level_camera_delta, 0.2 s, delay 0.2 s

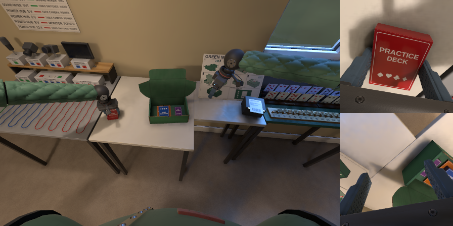R 245 542 600, -19 98 8, -59 -5 -80, 80. L -376 735 606, -2 99 14, -98 1 -18, 66. Base. Head 0 50. Camera 753, 0 77 64, 100 0 0

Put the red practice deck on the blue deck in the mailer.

L501440500500500500490 B500500500
